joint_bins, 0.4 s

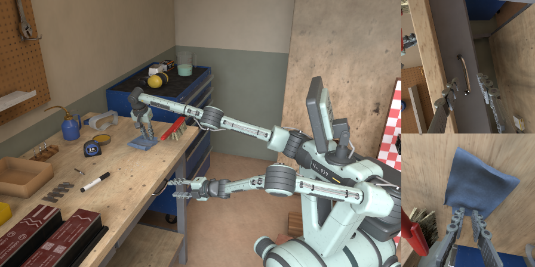R joints 110 34 113 14 32 97 -95, 524 -719 177, -25 -25 -94, 71 -70 0, 18. L joints 108 -23 -126 81 4 -33 -136, 522 -411 64, 50 -80 -33, -24 24 -94, 45. Torso joints 247. Camera 979 731 926, -40 -80 -44, -89 45 0

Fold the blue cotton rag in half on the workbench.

130 124 127 136 127 124 126 21 128 128 128 128 128 128 128 99 128
